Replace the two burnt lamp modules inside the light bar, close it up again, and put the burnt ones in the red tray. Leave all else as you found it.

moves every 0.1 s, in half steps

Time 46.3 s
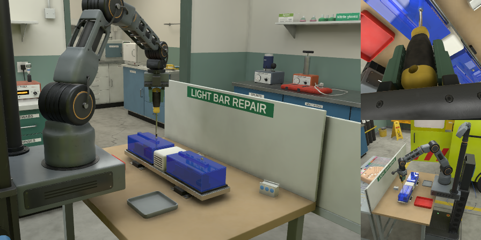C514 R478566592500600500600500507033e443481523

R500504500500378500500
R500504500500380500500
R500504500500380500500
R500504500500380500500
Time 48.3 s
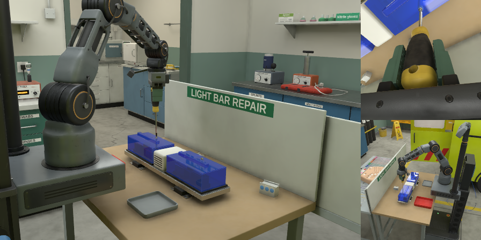C514 R478565592500600500488500599033e442481523

R501500498500618500500
R501500498500618500500
R500498500500618500500
R500498500501618503500
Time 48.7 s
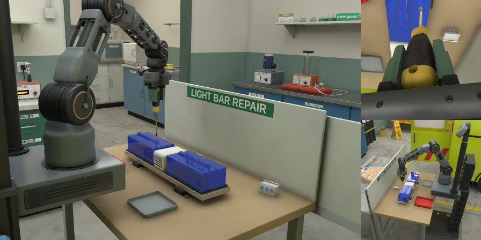C514 R478565592501600500568500573033e442481523

R500500500501618503500
R501500498500618500500
R498500499500618500500
R498498499500618500500
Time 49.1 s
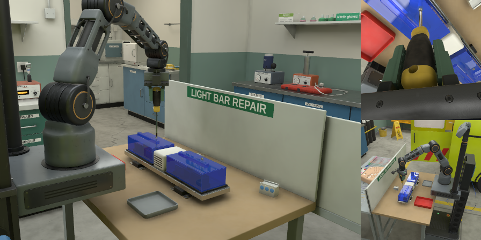C514 R478565592500600500600500506033e442481523

R500498500499618502500
R500500500499618502500
R500500500500618500500
R500500500500618500500
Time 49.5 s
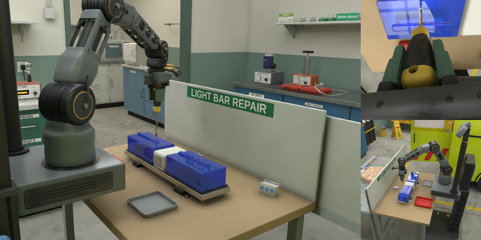C514 R478565592500600500560500420033e442481523

R500498500500618500500
R500500500500618500500
R500500500500618500500
R500500500502618501500
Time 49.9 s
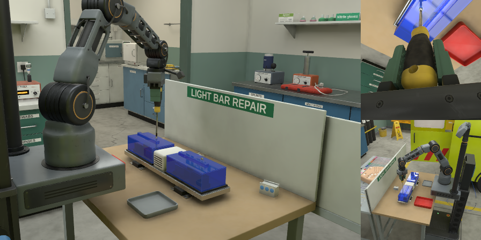C514 R478565592500600500478500402033e442481523

R500500500502612501500
R500504500500570500500
R500508500500518500500
R500508500500456500500
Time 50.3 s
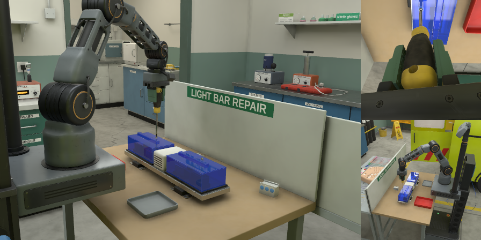C514 R478566592500600500433500426033e443481523

R500504500500408500500
R500504500500386500500
R500504500500380500500
R500504500500380500500
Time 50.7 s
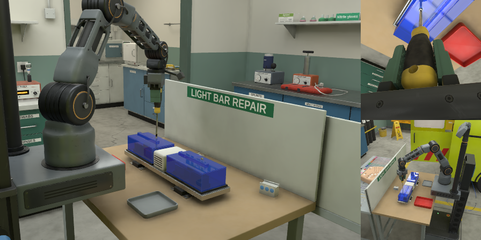C514 R478566592500600500501500400033e443481523

R500504500500380500500
R500504500500380500500
R500504500500380500500
R500504500500380500500
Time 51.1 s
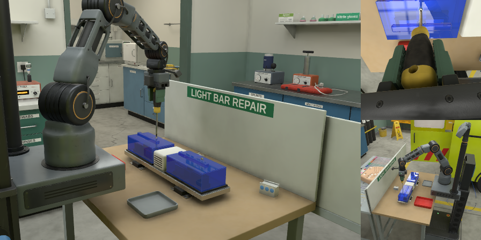C514 R478566592500600500577500436033e443481523

R500504500500380500500
R500504500500380500500
R500504500500380500500
R500504500500378500500
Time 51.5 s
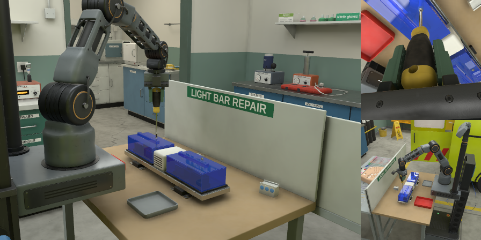C514 R478566592500600500598500518033e443481523

R500504500500378500500
R500504500500380500500
R500504500500380500500
R500504500500380500500
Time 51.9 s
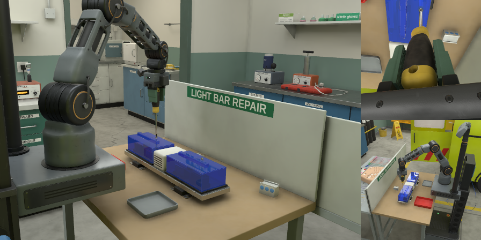C514 R478566592500600500549500587033e443481523

R500504500500380500500
R500504500500380500500
R500504500500380500500
R500504500500380500500
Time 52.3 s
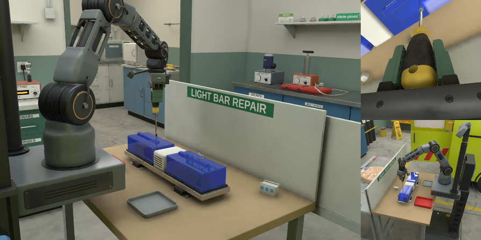C514 R478566592500600500476500597033e443481523

R500504500500388500500
R500504500500428500500
R500504500500472500500
hold
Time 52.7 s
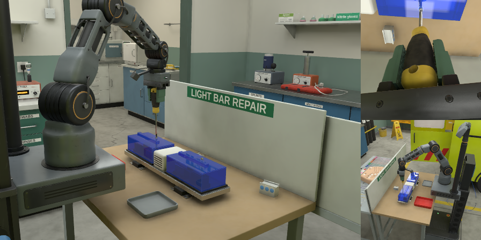C514 R478566592500600500423500563033e443481524

R500504500500498500500
hold
R500498500
R500494500500506500500
R500494500500548500500
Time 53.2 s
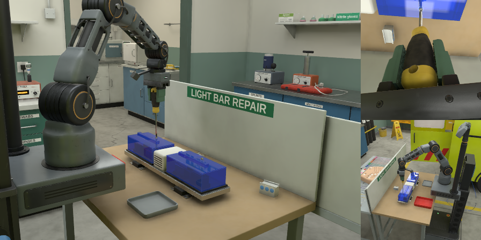C514 R478565592500600500423500564033e442481523

R500496500500592500500
R500498500500612500500
R500498500500616500500
R501500498500618500500
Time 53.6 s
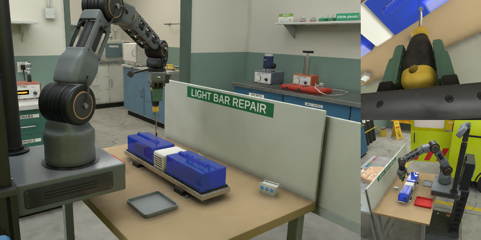C514 R478565592500600500488500599033e442481523

R501500498500618500500
R500500500500618500500
R500498500502618501500
R500500500501618503500
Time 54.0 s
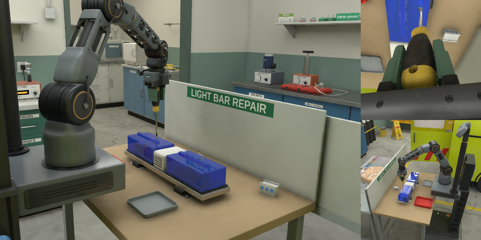C514 R478565592501600500560500580033e442481523

R501500498499618502500
R500500500500618500500
R498498499500618500500
R498498499500618500500
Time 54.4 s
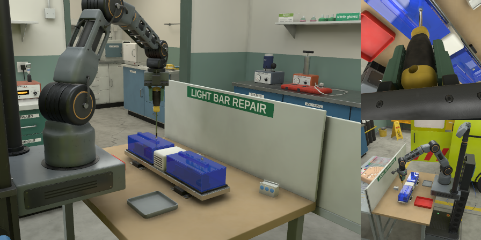C514 R478565592500600500600500495033e442481523

R500500500499618502500
R500500500499618502500
R500500500500620500500
R500500500500618500500
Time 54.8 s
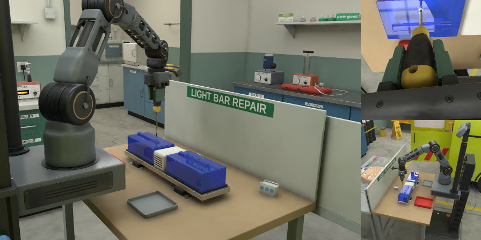C514 R478565592500600499569500427033e442481523

R500500500500618500500
R500498500500618500500
R500498500500618500500
R500498500502618501500
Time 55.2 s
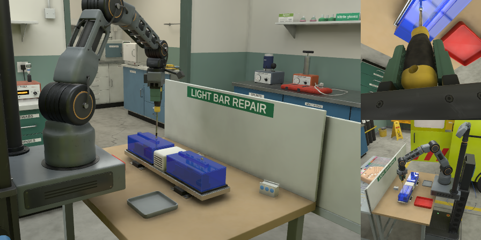C514 R478565592500600500489500401033e442481523

R500502500502610501500
R500506500500570500500
R500510500500518500500
R500506500500456500500
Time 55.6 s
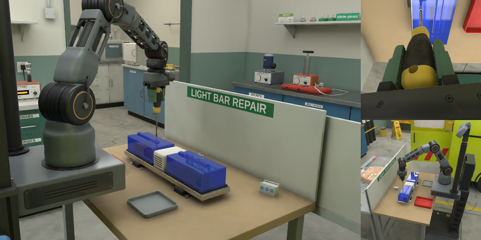C514 R478566592500600500433500426033e443481523

R500504500500408500500
R500504500500386500500
R500504500500380500500
R500504500500380500500
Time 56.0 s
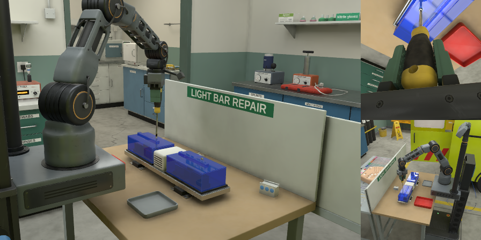C514 R478566592500600500501500400033e443481523

R500504500500380500500
R500504500500380500500
R500504500500380500500
R500504500500380500500
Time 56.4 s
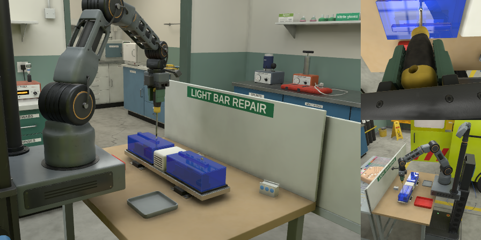C514 R478565592500600500577500436033e443481523

R500504500500380500500
R500504500500378500500
R500504500500378500500
R500504500500380500500
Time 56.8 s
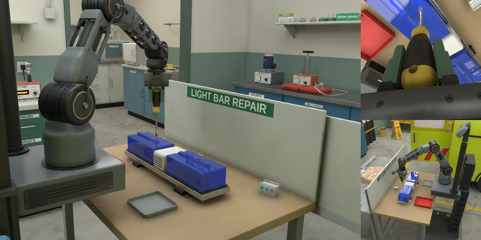C514 R478565592500600500598500518033e443481523

R500504500500380500500
R500504500500380500500
R500504500500380500500
R500504500500380500500
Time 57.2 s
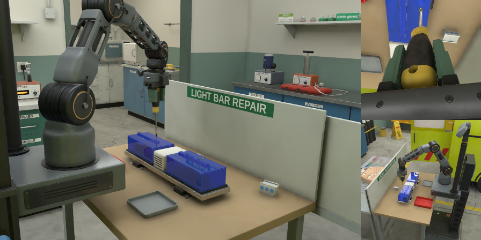C514 R478565592500600500550500587033e443481523

R500504500500378500500
R500504500500380500500
R500504500500380500500
R500504500500380500500
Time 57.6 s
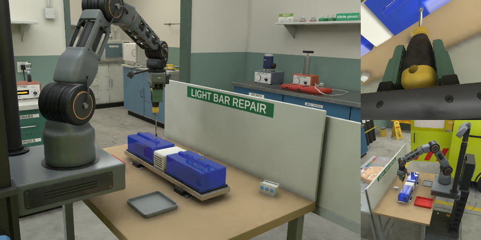C514 R478565592500600500476500597033e443481523

R500504500500386500500
R500504500500428500500
R500504500500472500500
hold
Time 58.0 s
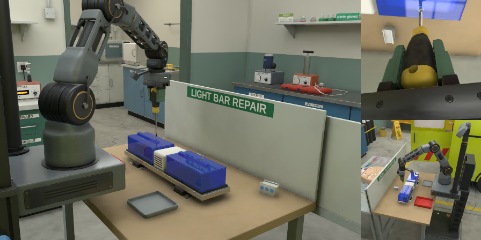C514 R478565592500600500423500564033e443481523

hold
R500498500
R500494500500506500500
R500492500500546500500
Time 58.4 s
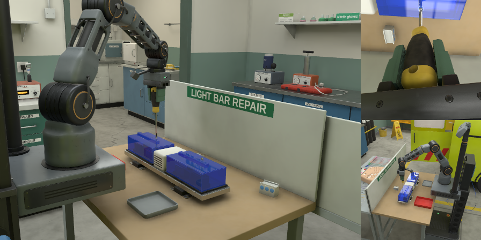C514 R478565592500600500426500568033e442481523

R500496500500592500500
R500498500500614500500
R500500500500618500500
R501500498500618500500
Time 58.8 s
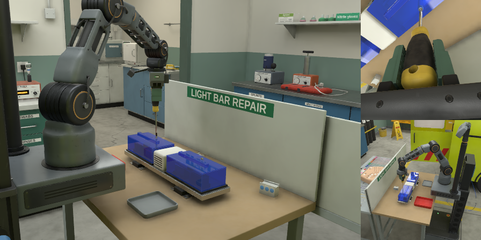C514 R478565592500600500500500600033e442481523

R501500498502618501500
R500500500502618501500
R500498500499618502500
R500498500499618502500
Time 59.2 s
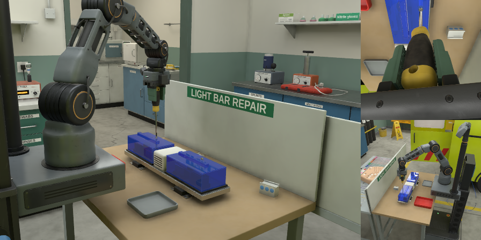C514 R478564592500600500576500565033e442481523

R500500500500618500500
R500500500500618500500
R500500500499618502500
R500500500499618502500
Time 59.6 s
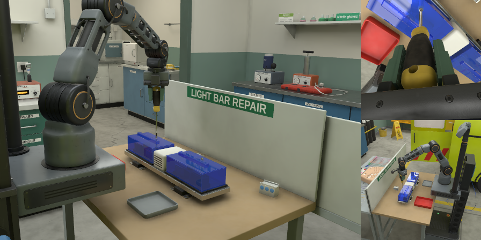C514 R478565592500600500599500484033e442481523

R501500498500618500500
R498498499500618500500
R498498499500618500500
R500500500500618500500
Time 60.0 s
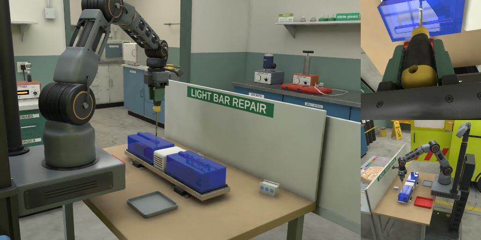C514 R478564592500600500551500414033e442481523

R500500500500618500500
R500500500502618501500
R500498500502618501500
R500498500500618500500
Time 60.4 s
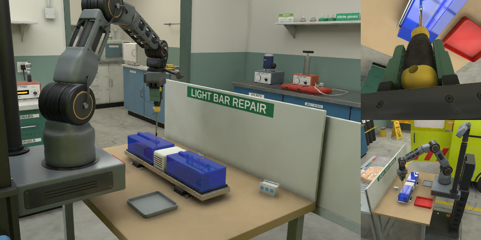C514 R478564592500600500467500406033e442481523

R500500500500610500500
R500506500500570500500
R500510500500520500500
R500508500500456500500
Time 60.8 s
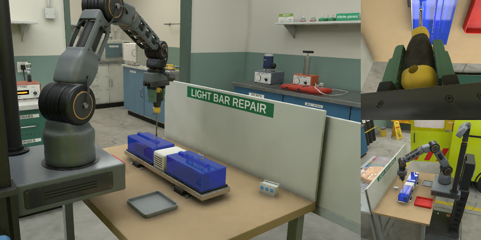C514 R478565592500600500436500424033e442481523

R500504500500408500500
R500504500500384500500
R500504500500380500500
R500504500500380500500
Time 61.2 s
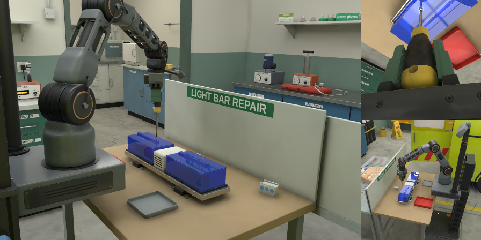C514 R478565592500600500512500401033e442481523

R500504500500380500500
R500504500500380500500
R500504500500380500500
R500504500500380500500
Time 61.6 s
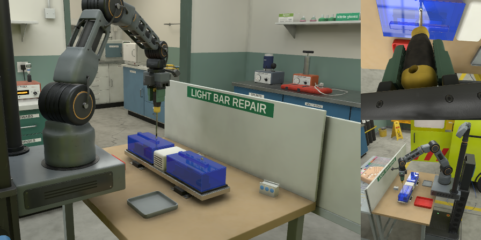C514 R478565592500600500584500445033e442481523

R502504501500380500500
R502504501500380500500
R500504500500378500500
R500504500501378498500
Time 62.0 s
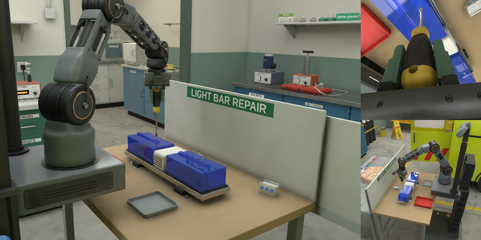C514 R478565592500600500598500518033e443481523

R500504500501380498500
R500504500500380500500
R500504500500380500500
R500504500500380500500
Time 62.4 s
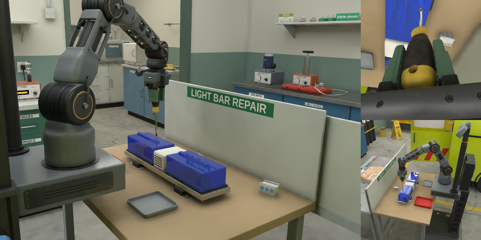C514 R478565592500600500540500592033e443481523

R500504500500380500500
R500504500500380500500
R500504500500380500500
R500504500501378498500
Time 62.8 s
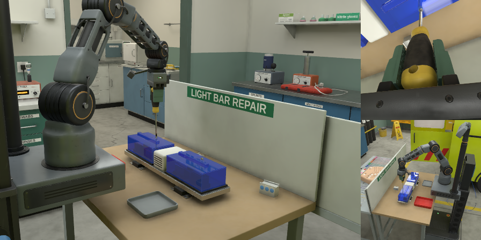C514 R478565592500600500456500590033e443481523

R500504500501386498500
R500504500500428500500
R500504500500472500500
hold
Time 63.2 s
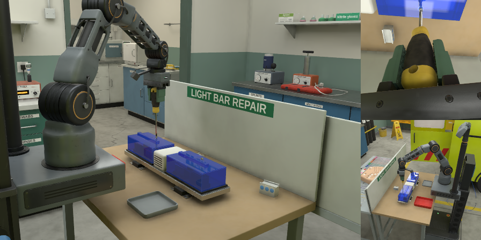C514 R478565592500600500422500563033e443481523

hold
R500488500
R500474500500502500500
R502472497500514500500
